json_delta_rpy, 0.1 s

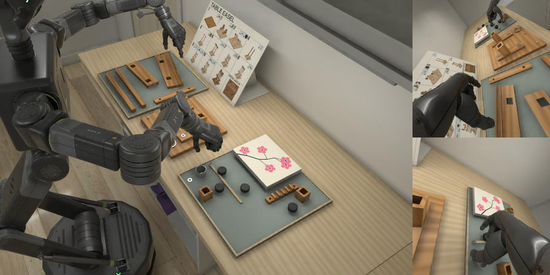R 498 -197 949, -1 -1 -100, 98 -22 -1, 34, tips 15 11 124, 15 77 125, 6 44 74, -10 40 66, -21 39 60. L 504 343 1013, 0 0 -100, -50 87 0, 56, tips 15 2 124, 15 -95 125, 6 -44 74, -10 -40 66, -22 -39 60. Base. Camera 237 -1059 1887, 20 68 -70, 96 -28 0

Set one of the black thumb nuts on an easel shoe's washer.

{"right": {"position": {"x": 6.1, "y": -12.8, "z": -0.1}, "rotation": {"roll": -0.1, "pitch": 0.2, "yaw": 2.1}, "grip": 0.29, "thumb": {"thumb_x": -0.1, "thumb_y": -4.9, "thumb_z": -0.1}, "index": {"index_x": 0.0, "index_y": -1.1, "index_z": -0.1}, "little": {"little_x": -0.3, "little_y": 0.0, "little_z": -1.1}}, "left": {"position": {"x": 0.0, "y": -0.5, "z": 0.1}, "grip": 0.58}}
